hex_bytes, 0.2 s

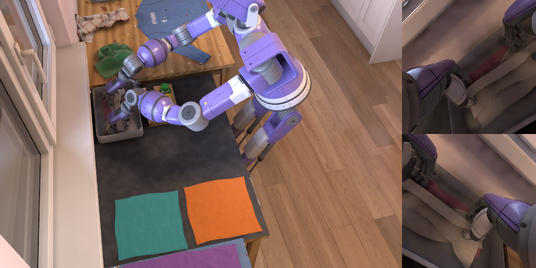R -405 1383 1304, -4 100 -1, -96 -4 -28, 34, tips 15 22 124, 21 71 126, 4 72 125, -13 72 122. L -369 1382 1145, 2 100 0, 99 -2 15, 38, tips 15 -20 124, 21 -73 125, 4 -73 125, -13 -74 121. Base. Camera 1392, 0 78 63, 100 1 0

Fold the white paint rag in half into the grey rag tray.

7FF80080C800800800A438008008008008008008008008008008008007FF80180F8008008009A1800800800800800800800800800800800800800800800
